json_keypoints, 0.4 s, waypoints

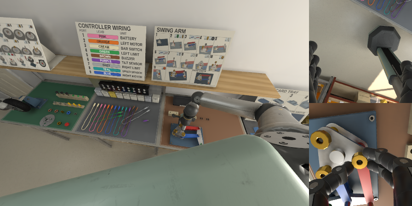R 368 -291 887, 0 0 -100, 92 -40 0, 19, tips 0 -19 144, 23 12 146, 0 17 146, -23 79 144. L 361 428 1402, 0 0 -100, 0 -100 0, 126, tips 0 76 145, 23 -74 147, 0 -74 147, -23 -74 147. Base. Head -13 56. Camera 122 -16 1638, 54 -13 -83, -22 -97 0
{"right": {"points": [368.3, -291.2, 1006.8, 350.1, -283.2, 886.8, 386.0, -299.0, 886.7], "thumb": [0.0, -19.5, 144.4], "index": [23.0, 12.2, 145.8], "middle": [0.0, 17.4, 146.0], "ring": [-23.0, 78.8, 144.3]}, "left": {"points": [361.4, 428.0, 1521.9, 361.2, 354.9, 1402.0, 361.1, 501.0, 1401.9], "thumb": [0.0, 75.7, 144.9], "index": [23.0, -74.0, 146.5], "middle": [0.0, -74.0, 146.5], "ring": [-23.0, -74.0, 146.5]}, "base": [0.0, 0.0, 0.000], "head": [-0.227, 0.976]}

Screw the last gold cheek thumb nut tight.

{"right": {"points": [375.9, -291.2, 1008.2, 354.7, -300.5, 888.5, 394.5, -282.3, 888.0], "thumb": [0.0, -21.1, 143.5], "index": [23.0, 16.0, 145.4], "middle": [0.0, 20.4, 145.8], "ring": [-23.0, 79.5, 143.9]}, "left": {"points": [361.3, 428.2, 1522.0, 361.2, 354.9, 1402.2, 361.1, 501.0, 1401.8]}, "base": [-0.1, 0.2, 0.000], "head": [-0.225, 0.976]}
